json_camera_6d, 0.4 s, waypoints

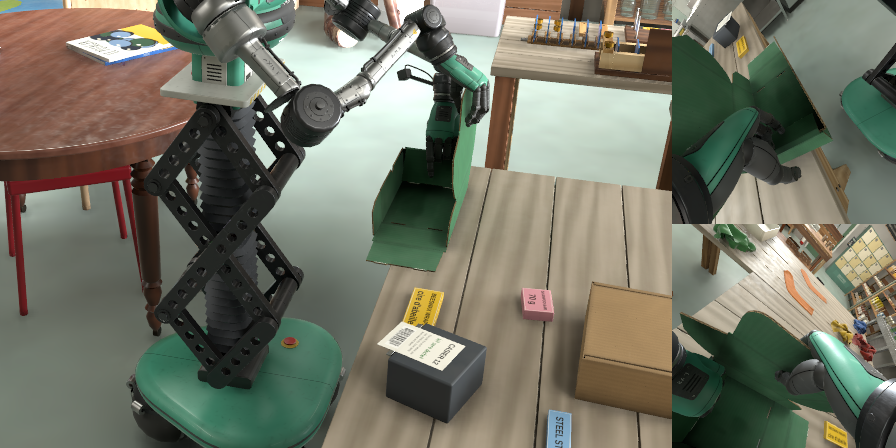R 270 -220 1881, -3 89 46, 97 14 -21, 0, tips 16 42 123, 22 54 125, 5 54 125, -12 54 121, -27 53 109. L 220 -139 2059, -1 81 59, 19 -58 79, 40, tips 15 -10 125, 15 -86 126, 6 -43 68, -10 -41 61, -22 -40 55. Base. Camera 1710, 3 -88 -48
{"right": {"position": [0.270, -0.220, 1.881], "rotation": [0.256, -0.437, 0.862, 0.966, 0.143, -0.214], "gripper": 0.000, "thumb": [0.016, 0.042, 0.123], "index": [0.022, 0.054, 0.125], "middle": [0.005, 0.054, 0.125], "ring": [-0.012, 0.054, 0.121], "little": [-0.027, 0.053, 0.109]}, "left": {"position": [0.220, -0.139, 2.059], "rotation": [-0.982, -0.114, 0.147, 0.186, -0.579, 0.794], "gripper": 0.040, "thumb": [0.015, -0.010, 0.125], "index": [0.015, -0.086, 0.126], "middle": [0.006, -0.043, 0.068], "ring": [-0.010, -0.041, 0.061], "little": [-0.022, -0.040, 0.055]}, "base": [0.000, 0.000, 0.000]}

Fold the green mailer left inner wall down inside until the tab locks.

{"right": {"position": [0.270, -0.214, 1.884], "rotation": [0.261, -0.444, 0.857, 0.965, 0.153, -0.214], "gripper": 0.000, "thumb": [0.021, 0.079, 0.102], "index": [0.019, 0.034, 0.115], "middle": [0.005, 0.043, 0.119], "ring": [-0.011, 0.049, 0.118], "little": [-0.026, 0.051, 0.108]}, "left": {"position": [0.222, -0.135, 2.060], "rotation": [-0.966, -0.154, 0.209, 0.259, -0.616, 0.743], "gripper": 0.029, "thumb": [0.015, -0.017, 0.124], "index": [0.016, -0.077, 0.126], "middle": [0.006, -0.043, 0.069], "ring": [-0.010, -0.041, 0.062], "little": [-0.021, -0.040, 0.055]}, "base": [0.000, 0.000, 0.000]}
